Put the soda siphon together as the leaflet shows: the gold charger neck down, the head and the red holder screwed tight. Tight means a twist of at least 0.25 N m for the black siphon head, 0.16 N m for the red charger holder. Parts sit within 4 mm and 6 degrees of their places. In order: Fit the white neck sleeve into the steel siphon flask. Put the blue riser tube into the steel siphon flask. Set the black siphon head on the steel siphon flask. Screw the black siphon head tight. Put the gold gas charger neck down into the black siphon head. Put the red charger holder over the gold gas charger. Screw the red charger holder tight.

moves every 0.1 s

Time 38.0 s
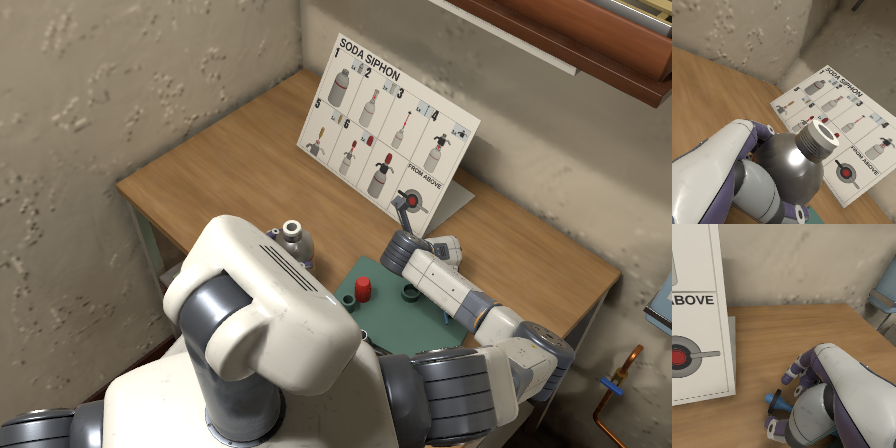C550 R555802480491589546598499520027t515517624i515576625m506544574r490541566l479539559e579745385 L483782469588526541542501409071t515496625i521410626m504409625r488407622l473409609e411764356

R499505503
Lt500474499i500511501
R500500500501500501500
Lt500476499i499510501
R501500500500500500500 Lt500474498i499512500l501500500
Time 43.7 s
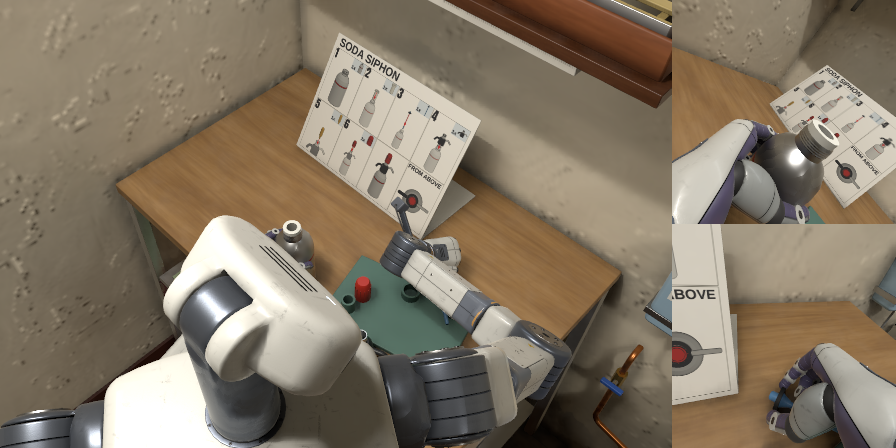C550 R555803480491588546598500520016t515524625i515568626m507544574r490541566l478539559e579745385 L483782469587526541542501409071t515496625i521411626m504410625r487408622l474410609e411764356

Lm500505500
Rm500500498 Lt499473498
Lt499475499i500510501m500504500l499500500
Lt499476499
Lt499477499i500509500
R500495500 Lt499474499i499511501l501500500
R500490499 Lt499473498i499511500
R500485499
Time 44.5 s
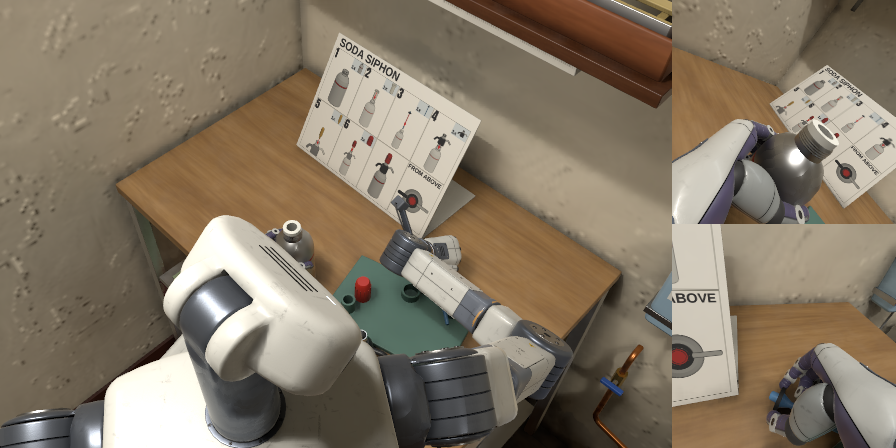C550 R555801480491588546598500520017t515524624i515568625m507544572r490540565l479539558e579744385 L483782469587526541542501409071t515496625i520410626m504409626r487408622l473409608e411764356

R500483498
R500476495e511491500 Lt499475499m500505500
R501469492 Lt499477499i500511501
R501463488
R501461483 Lt499478500i500510501m500504500
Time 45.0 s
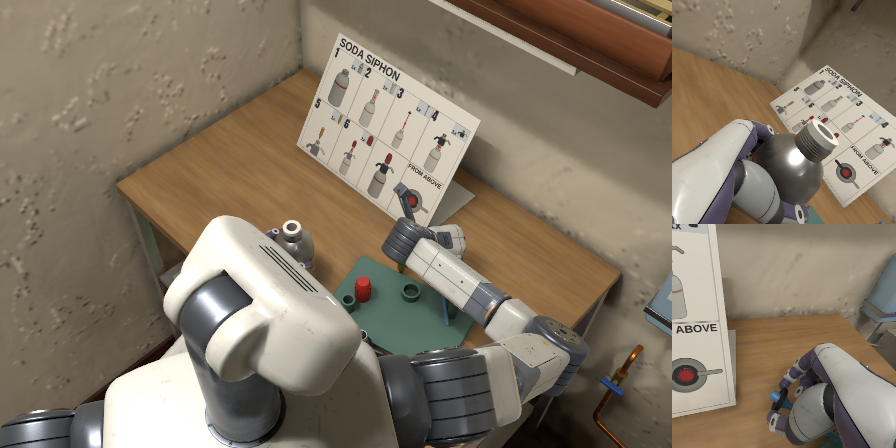C550 R555788477491588546598500520017t515524624i515568625m507544572r490540565l479539558e585740385 L483782469588526541542501409071t515496625i521410626m504409626r487407622l474409608e411764356

R501460478
R502461475e521484491 Lt500475499i500512501m500505500
R502463471e522482490 Lt500468497i500515500m500507499r501506500l500501500
R503465467 Lt501464496i500517500m500508499r501507500
R503466466 Lt501464495i500518500
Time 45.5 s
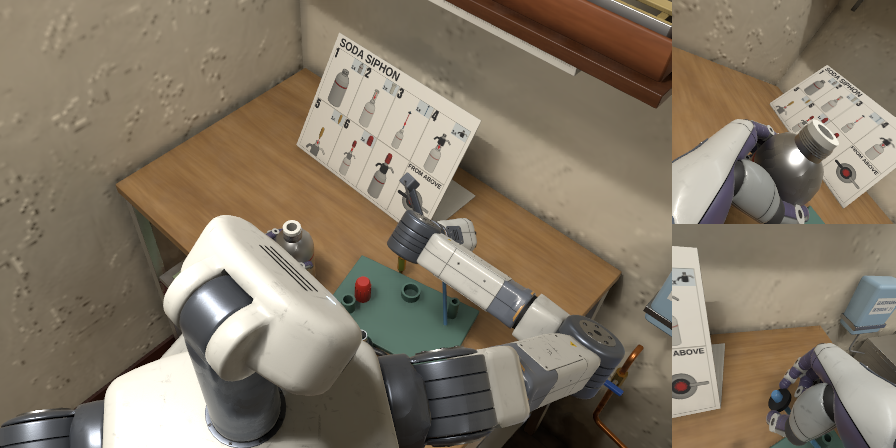C550 R556769464491588546598500520016t515524624i515568625m507544572r490540565l479539558e595733380 L483782469588526541542501409070t515496625i521410626m504410625r488408622l474409608e411764356

R502465468 Lt500466496i500516500
R502467473 Lt500468496i500515500m500507499
R501470479 Lt500470497i500514500m500506499
R501481488 Lt500472498i500512500m500505500r500506500
Lt499475499i500510501m500504500l499500500
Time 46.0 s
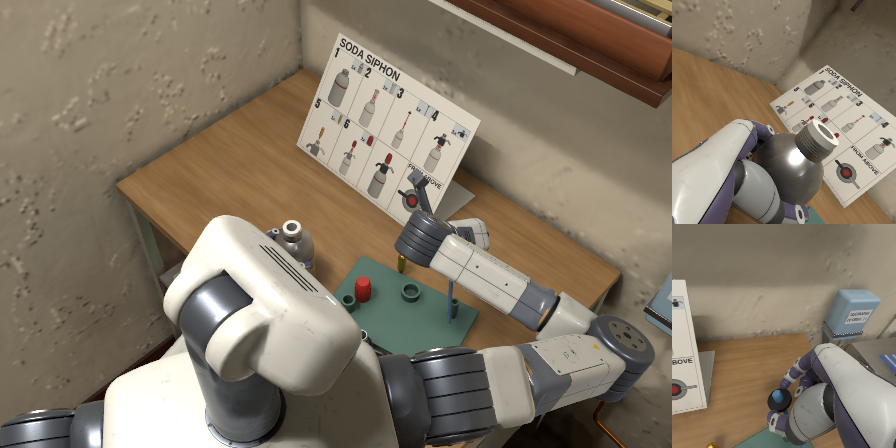C550 R557754451491588546598500520016t515524624i515568625m507544572r490540565l479539558e602726376 L483782469587526541542501409071t515496624i521411625m504410625r488408622l474409608e411764356

R500499500 Lt499478500i500509501r500505500
Lt499479500i500508501m500503500
Lt499476499i500510500m500504500
R494496501501498501500t501506499i501495499r500500499l500500499 Lt500468497i500515500m500506500r500506500
R480486504503495502500t501510498i501491498m500500497r500500497l500500498 Lt500466496i500516500m500507499
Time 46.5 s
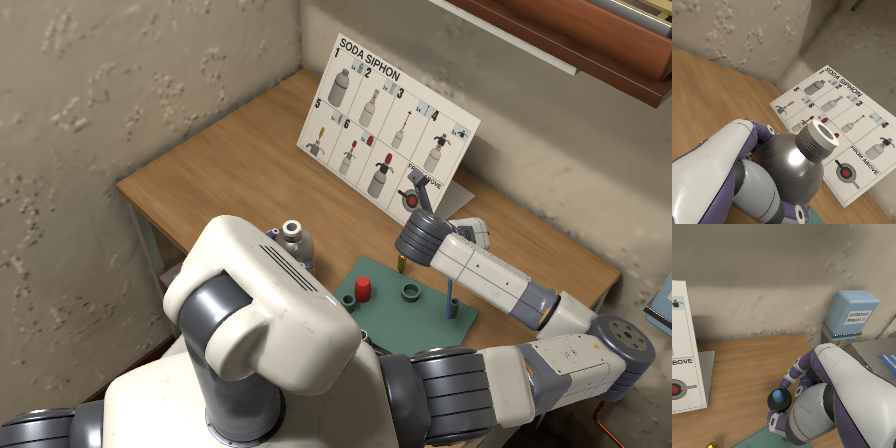C550 R557753451490588546598500521016t515524624i515568625m507544572r490540565l479539558e602726376 L483782469588526541542501409071t515496625i521410626m504410626r487408622l473409609e411764356

R467476507505492502500t501512497i502489497l501500497e487505519 Lt500468497i500514500
R458469510506489502500m500500497r500500497e482505525 Lt500470497i500513500m500506499l500501500
R454467511507488503500m500500497r500500497l501501498e479505527 Lt500473498i500512500m500505499
R453467511507488503500i501490498m500500497l500500498 Lt499475499i500511501m500505500
R453467510507487503500t501511498m500500497r500500497l500500498 Lt499476499i500510501m500504500
